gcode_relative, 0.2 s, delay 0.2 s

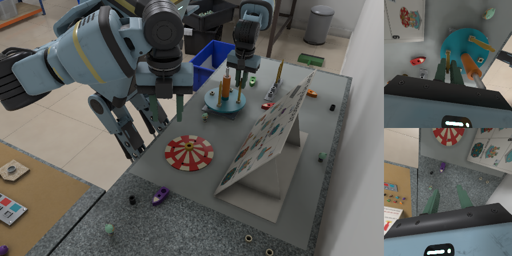R 399 -416 1130, -1 0 -100, 89 47 -1, 42. L 407 83 926, 1 0 -100, -100 1 -1, 12. Base. Camera 687 -847 1549, -35 66 -66, 88 47 0

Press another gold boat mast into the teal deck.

T2 G91 G1 X0.1 Y-0.1 Z7.0 A0.0 B0.0 C0.0 S19.8
